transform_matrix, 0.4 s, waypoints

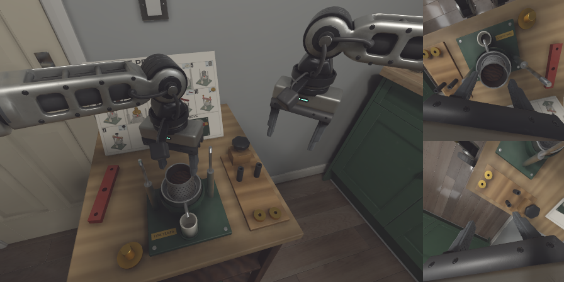R 400 -277 1017, 0 0 -100, 71 71 0, 78. L 429 -26 962, -1 0 -100, 51 86 0, 64. Base. Camera 120 -21 1316, 71 -19 -68, -26 -97 0
right matrix: -0.706 0.709 0.001 0.400 0.709 0.706 0.001 -0.277 0.000 0.002 -1.000 1.017; gripper: 0.078
left matrix: -0.863 0.505 -0.005 0.429 0.505 0.863 0.002 -0.026 0.005 -0.001 -1.000 0.962; gripper: 0.064
base: 0.000 0.000 0.000

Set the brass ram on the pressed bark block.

left matrix: -0.863 0.506 -0.005 0.427 0.506 0.863 0.001 -0.026 0.005 -0.002 -1.000 0.966
